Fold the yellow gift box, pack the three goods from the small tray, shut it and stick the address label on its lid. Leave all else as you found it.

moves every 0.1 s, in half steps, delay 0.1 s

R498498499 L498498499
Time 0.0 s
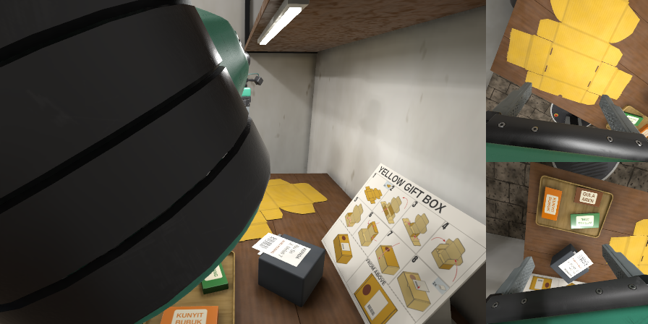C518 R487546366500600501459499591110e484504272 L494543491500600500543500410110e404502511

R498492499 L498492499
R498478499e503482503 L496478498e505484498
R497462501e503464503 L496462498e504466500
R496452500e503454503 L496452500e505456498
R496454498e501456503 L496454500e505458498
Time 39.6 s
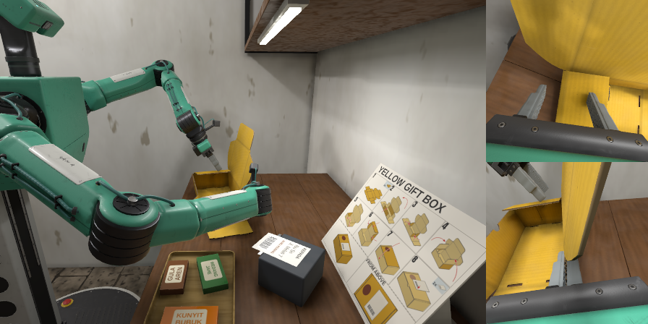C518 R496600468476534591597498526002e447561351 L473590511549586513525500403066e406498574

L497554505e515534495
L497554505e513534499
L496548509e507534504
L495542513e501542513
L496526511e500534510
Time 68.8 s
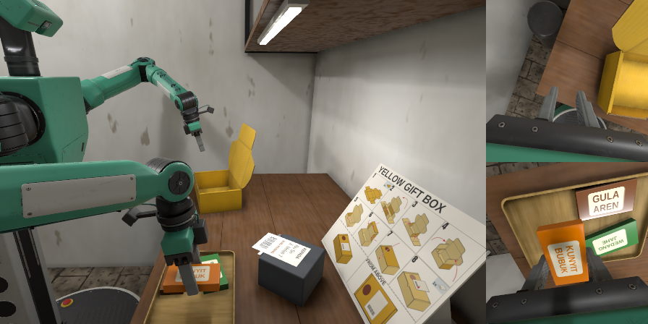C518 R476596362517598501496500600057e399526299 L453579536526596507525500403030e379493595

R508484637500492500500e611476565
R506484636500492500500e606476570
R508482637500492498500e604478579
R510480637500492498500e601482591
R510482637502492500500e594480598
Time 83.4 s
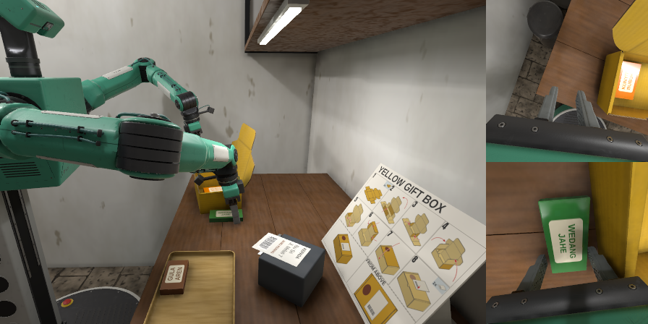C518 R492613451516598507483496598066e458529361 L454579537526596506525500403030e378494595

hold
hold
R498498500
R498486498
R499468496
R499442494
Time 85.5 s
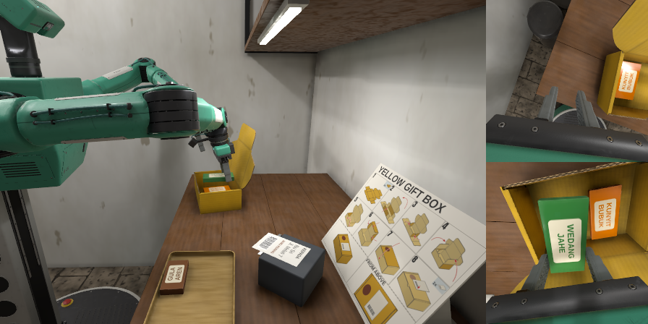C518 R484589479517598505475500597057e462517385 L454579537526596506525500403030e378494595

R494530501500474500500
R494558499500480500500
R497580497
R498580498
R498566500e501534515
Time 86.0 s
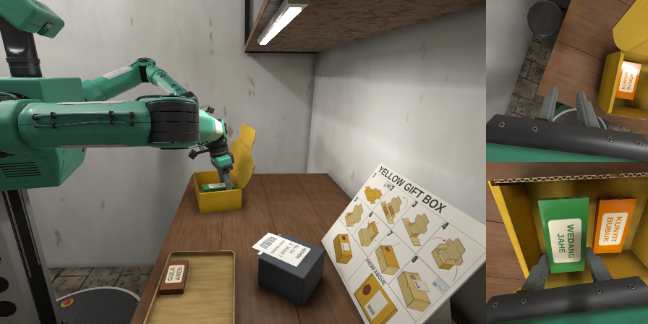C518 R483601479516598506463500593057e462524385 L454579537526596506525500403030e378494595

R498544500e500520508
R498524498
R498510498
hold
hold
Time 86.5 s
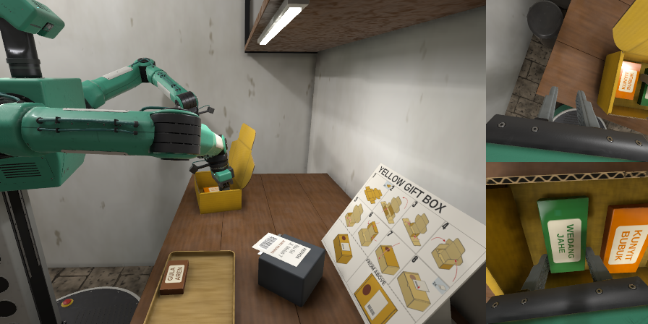C518 R483612479516598507463500593057e462529386 L454579537526596506525500403030e378494595

R498498498500500500500
hold
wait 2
R498498500500500500512
hold
hold
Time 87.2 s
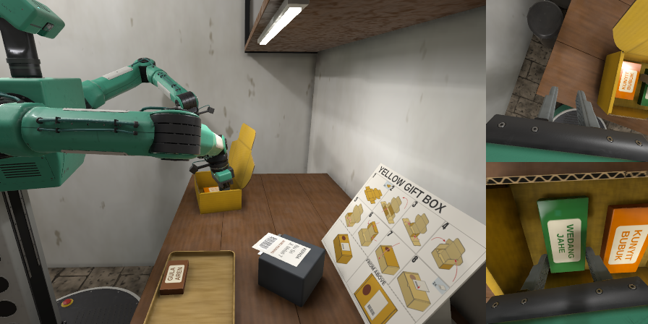C518 R483612479516598507463499593067e462529386 L454579537526596506525500403030e378494595

R500498498
R498496498
R498466498
R498428498498500500500
R497408497
R497404495500500500500
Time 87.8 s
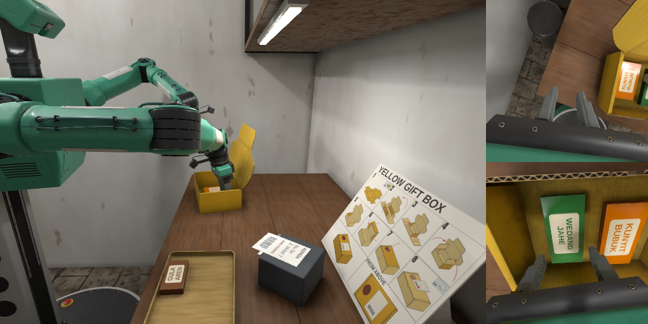C518 R483605479516598507463500593069e462525386 L454579537526596506525500403030e378494595

R508420463500502500500
R517444420500504500500
R514470384502508500500
R502488365500510500500e470492381
R483500361500510502500e460496379
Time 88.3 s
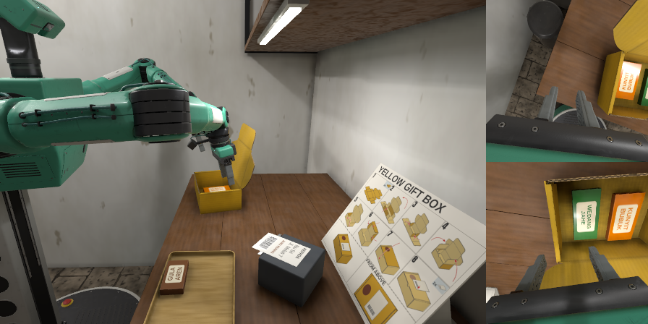C518 R486586464517598507466500594069e459516369 L454579537526596506525500403030e378494595

R465504366500512502500e452502381
R455508366500514502500e442510381
R453508367500512500500e431514383
R453508365500512500500e418512384
R453510365500514502500
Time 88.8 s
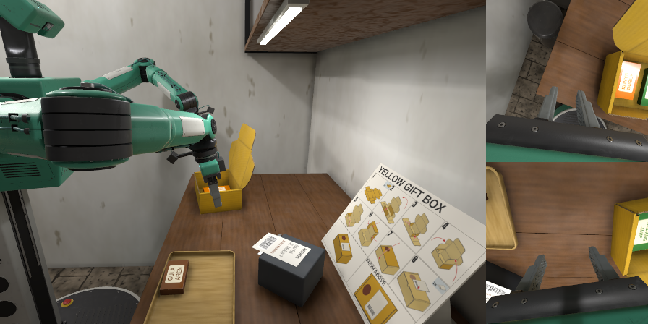C518 R478588427517598505476499597069e444517335 L454579537526596506525500403030e378494595

R453508367500514502500
R453508367498514502500
R452510369498512500500
R453514373500512500500
R467534407500510502500
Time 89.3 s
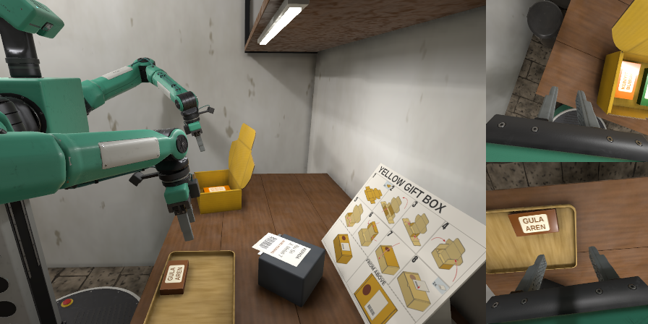C518 R466590390518598503488499599069e413523306 L454579536526596506525500403030e378494595

R483558455
R497548487
hold
R496500501
hold
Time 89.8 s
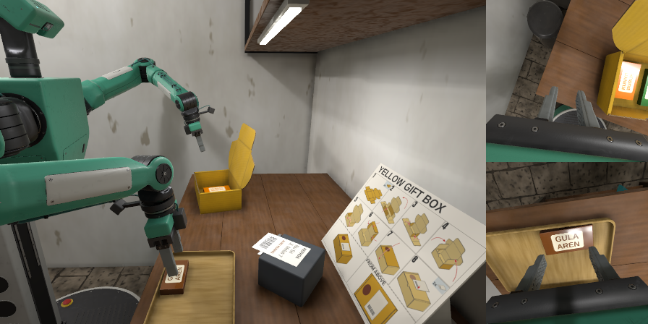C518 R462600377517599502493499600069e400527300 L454579537525597506525500403030e378494595

hold
hold
R500498502
R502498502
hold
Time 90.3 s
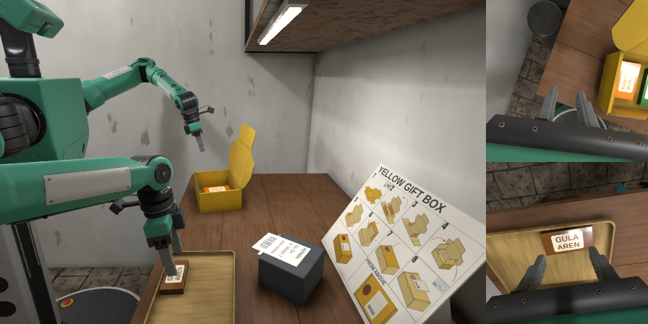C518 R461600377517599502493500600069e400527300 L454579536526596506525500403030e378494595

R498498502
hold
hold
R498504502500500500539
R497512503
R497520503500502500500
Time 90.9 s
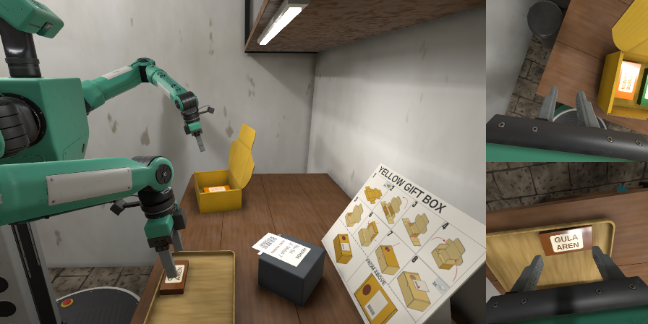C518 R462601377517599502493500600090e401527300 L454579536526596506525500403030e378494595

R499526504
R497532503
R498536502
R498532502
R498524502
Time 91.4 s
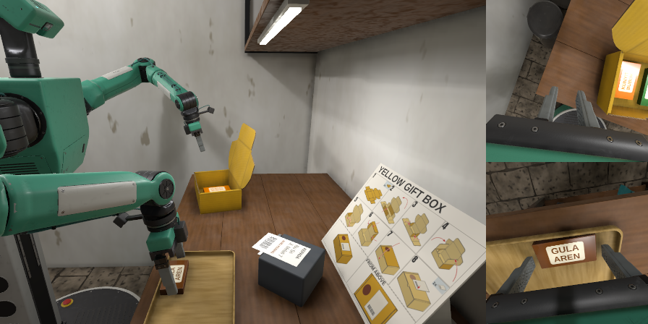C518 R462610378517599501494500600108e404528301 L454579536526596506525500403030e378494595

R498512500
hold
hold
R498498500500500498477
hold
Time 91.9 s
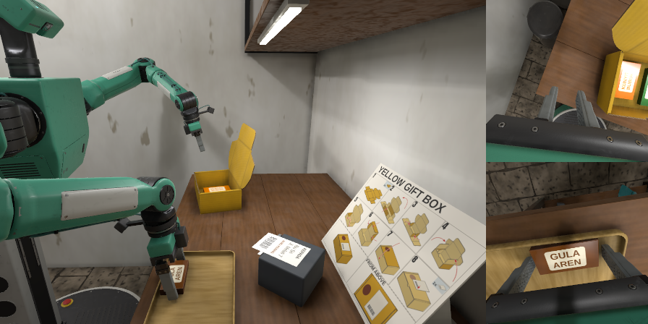C518 R461612378517599501494500600106e405528301 L454579537526596506525500403030e378494595

hold
hold
R500488502
R500470502
R505446507e502486500
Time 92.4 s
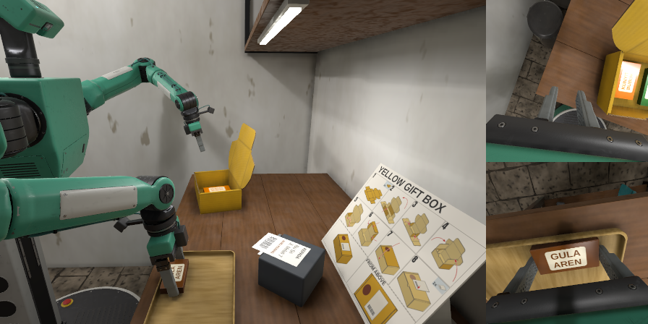C518 R462611378517598502494500600094e404528301 L454579536526596506525500403030e378494595

R508424518e513480507 Le502496498
R516426548500498500500
R524448587498494500500
R530468617498492502500
R532476629500492500500e622470590
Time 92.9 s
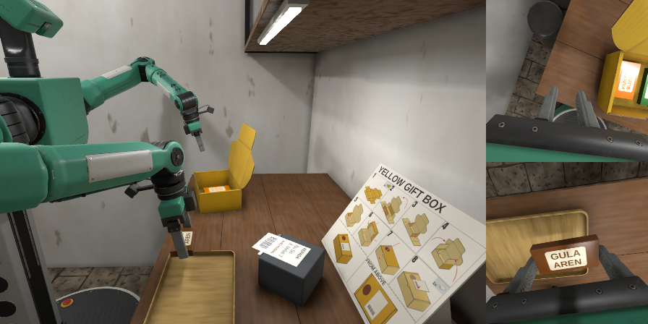C518 R466595392518598502491500600094e413524306 L454579536526596507525500403030e378493595

R532478628500492498500
R530478627500492498500
R530478627500492500500
R530478627500492500500e580480613
R532480628500492498500e569484615
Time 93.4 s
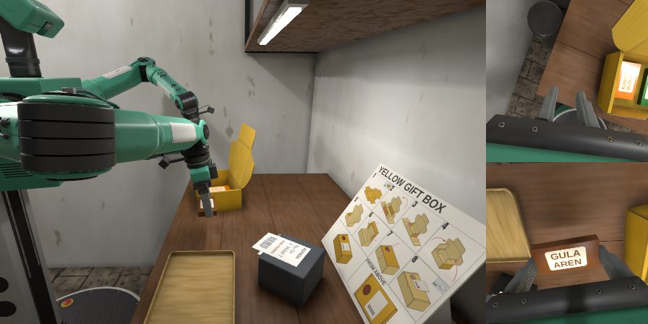C518 R475589427517599502484500599094e443518333 L454579536526596507525500403030e378493595

R530480627500492498500e559488617
R521484629502492498500e550492621
R509490629502494498500
R493498629500496498500
R479506628500496498500
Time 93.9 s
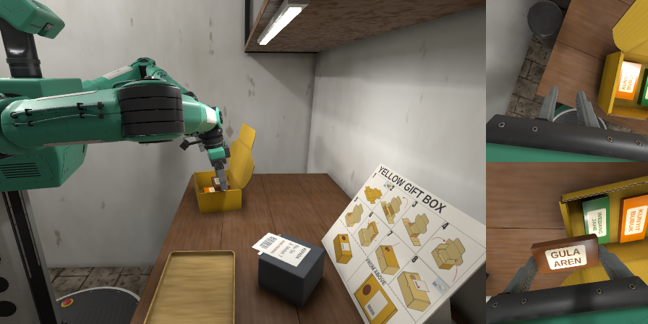C518 R480586463516599504477500597094e458514366 L454579537526596506525500403030e378493595

R473508615
R477508589
R484506556502498498500
R493502521
hold
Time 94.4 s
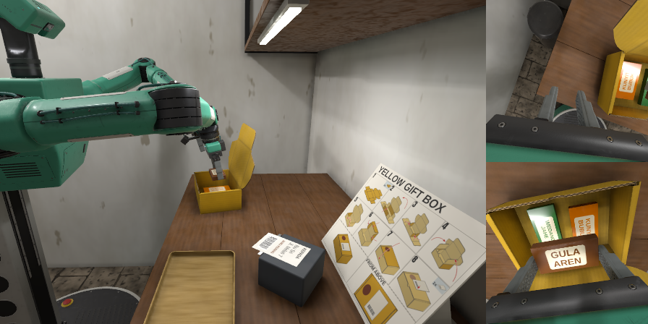C518 R475589488517598504475500597094e462517393 L454579537526596506525500403030e378493595

R499496496500500500500
hold
hold
hold
hold
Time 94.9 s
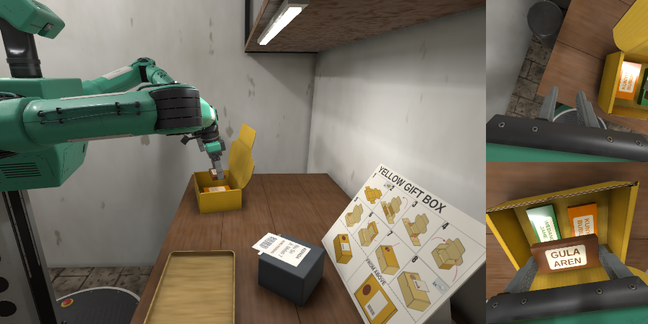C518 R475589488517598504475500597094e462517393 L454579537526596506525500403030e378493595

R499498494
hold
hold
hold
R498514500
R498534500e502518511
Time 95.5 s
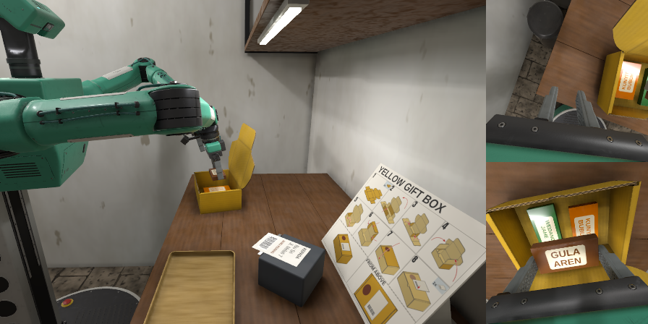C518 R475589488517598504475500597094e462517393 L454579537526596506525500403030e378493595

R500556498e502524511
R500568498e502538509
R498562498e502542511
R498544500e501530506
R497528497e500518508
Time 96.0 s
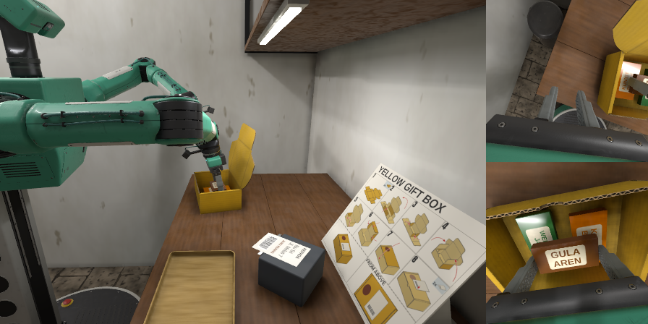C518 R475604488517598504475500597094e462524395 L454579537526596506525500403030e378493595

R498516498
R498508498
hold
hold
R500498500500500500500
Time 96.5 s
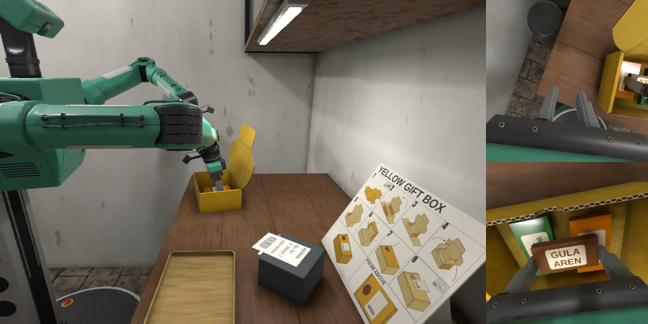C518 R475607488516598506475499597094e462526395 L454579537526596506525500403030e378493595

hold
hold
R498498498
hold
hold
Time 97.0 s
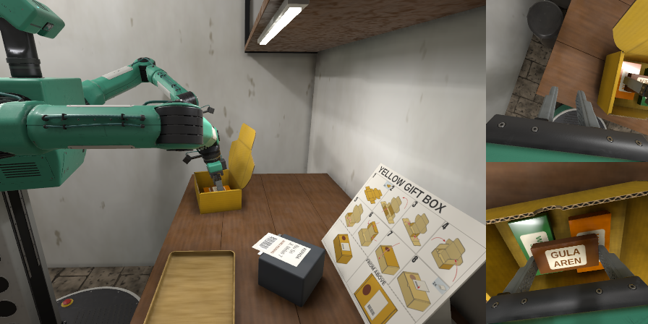C518 R475607488516599506475499597094e462526395 L454579537526596506525500403030e378493595

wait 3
R498498498500500500510 L506488491500516502500
R498494498 L514476484497536505500
R498476498498500498500 L521466480496552509500
R497454495 L523458476496564511500
R497426495 L524454472495570513500e526502485
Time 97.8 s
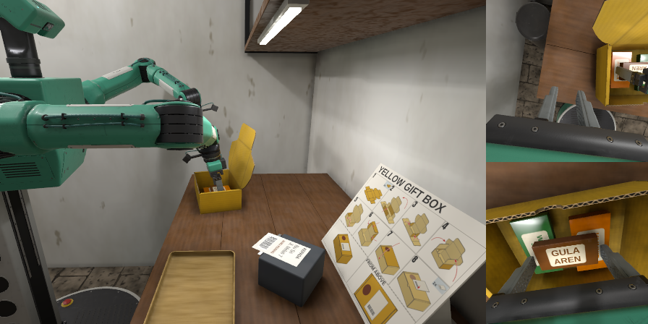C518 R475605488517598505475499597104e462525395 L457575534522597499501499400030e379494595

R500406490500506502500 L526454473495570513500e533502480
R507402467497530505500 L526456475496570511500e538506477
R517408440494556509500 L527458477496570511500e545510473
R520414425494570511500 L537460481493572513500e555512465
R521420419492576510500 L550468486495570513500
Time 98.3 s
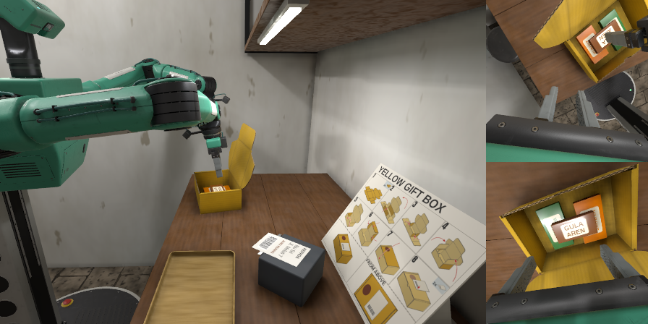C518 R477582481514599499497501600104e461512389 L464563528505599485440490421030e387495590

R522424417492578510500 L574482497496568511500
R523424419492580510500 L592494508496564509500
R530428427491580512500 L587502513496552507500e583532419
R540438439494578511500 L567504512497538505500e565520426
R566464471492574510500 L535502508500520502500e536514455
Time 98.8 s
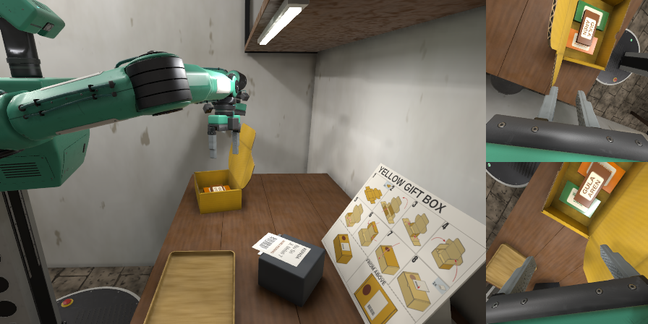C518 R485561460497599487564512576104e458502377 L485559529483597483407478469030e407501573

R592490501492570510500
R591508522494556507500
R577514523495542505500
R544510514498522502500
R512504503498506498500
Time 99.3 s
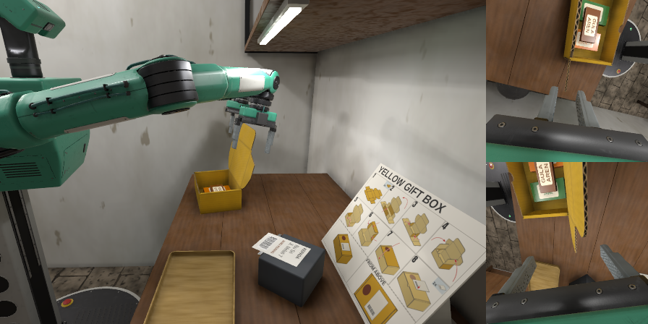C518 R506558459479597488593523527104e460505391 L490560530480597484405477478030e411503568

R498500498
hold
hold
hold
R498500502
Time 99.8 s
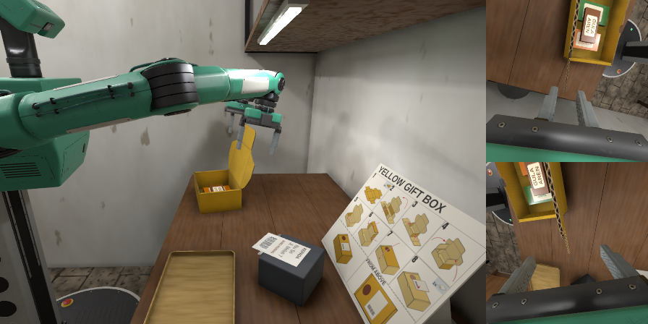C518 R508559460480597488594523524104e460505393 L489559530481597484405477478030e411503568

R495500503 L498498498
hold
hold
hold
R493510494502498502460 L495508497500502500494
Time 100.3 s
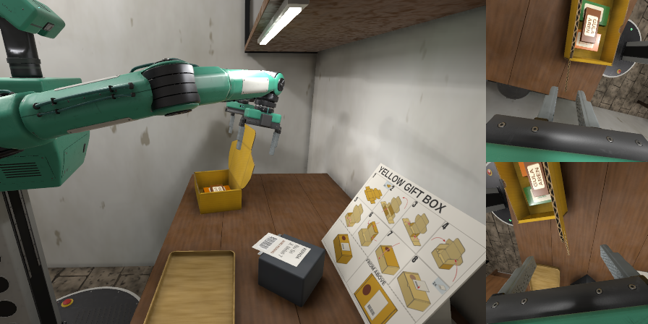C518 R508559460480597487594523524104e460505393 L490559530481597484405477478030e412503568

R490522492502494502460 L489522494
R488536491500496500460 L488538491
R488544491500498500460e502514492 L488544491
R489540494500498500464e501516494 L490540492
R491528496 L493528494
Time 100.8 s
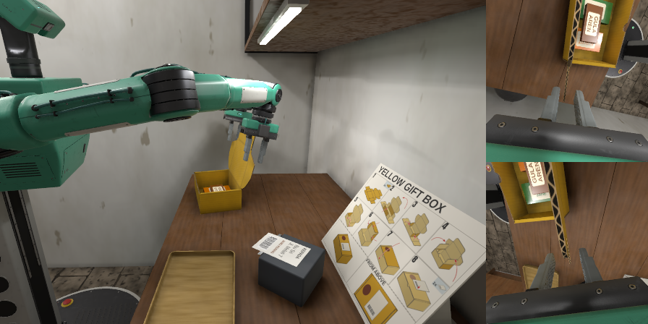C518 R506568459479597487593524527028e461508390 L487568528480597484405477479024e411506570

R493514496 L493514496
hold
L498498500
R498498500
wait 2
L497496497
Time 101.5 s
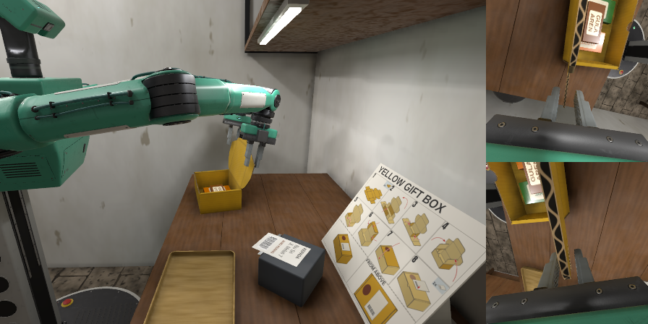C518 R505571458479597487593524528024e461510389 L487571527480597484405477479024e411508570

R497496497
hold
hold
hold
R498498500500502500476 L498498500500500500476
hold
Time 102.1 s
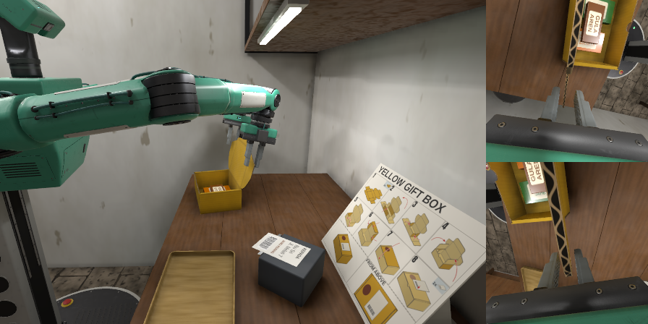C518 R505571458479597487593523528024e461510388 L487571527480597484405477479024e411508570

hold
hold
R495498497500506500500 L495496497502492500500
R489496496496520499500 L489496496504478501500e500488498
R478494495493540496500 L481494492508460500500e490482508
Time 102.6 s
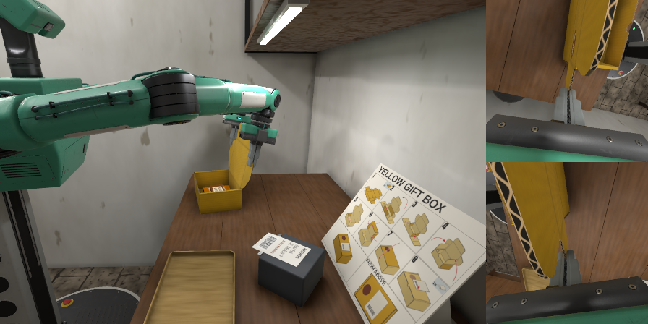C518 R504571458479597487594524525002e461510388 L487571527480597484406477476002e411508571

R468494497490562492500 L470492487515440499500e480476516
R461492500488574489500 L465492480517426497500e478470516
R460494504488578489500 L468492477517424497500e482468508
R463496510488578489500 L473494474515424497500e488466499
R464496515490578490500 L476496470515422497500e492462490
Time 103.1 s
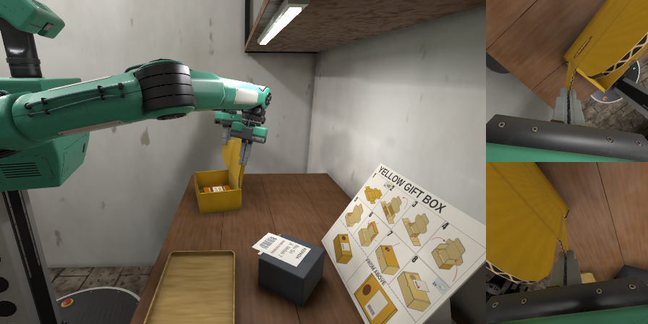C518 R497569458480597489593516468002e460506383 L480569523491599489433485427002e405499575

R466498517490578490500 L478496469513422497500e500464482
R469500520492578490500 L482498468511422496500e503466476
R467504522497576483500 L483502466511424488500e501462476
R461510518502572472500 L475508466511430476500e490452479
R458516514508558465500 L469514471509442465500e486450481
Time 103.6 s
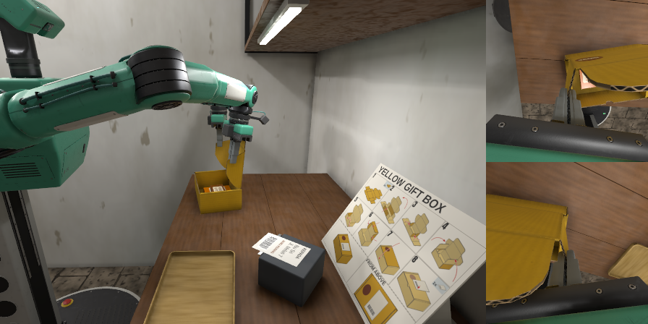C518 R488569463485599495549503413002e458500380 L475569515502600498500498400002e403488571

R462518506512538464500 L470516479508462465500e486462489
R468524497512522462500 L470522487508478461500e491490504
R467530493512510453500 L465528491510490455500e496518520
R464536488511502449500 L462534494512498452500e504532517
R466540489511502447500 L464538494513498450500e521540507
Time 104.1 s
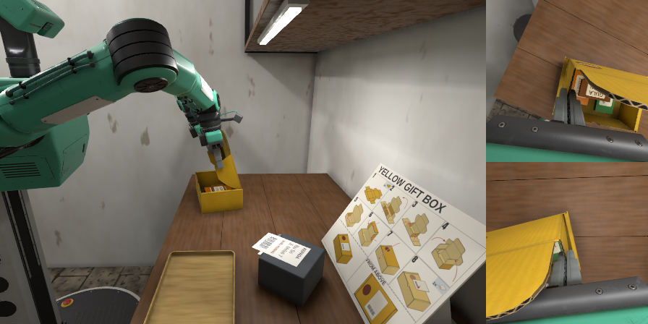C518 R478575465522597507519502402002e454491372 L467575509539591511530498405002e399481571

R472544488513502448500 L471542494513498450500e536570506
R478546489513502448500 L477546495513498450500e546596504
R483544492511500449500 L482544498512500452500e544614503
R489538494506496454500 L485538501513502458500e533616509
R493526494503496468500 L489526502510502472500e516594512
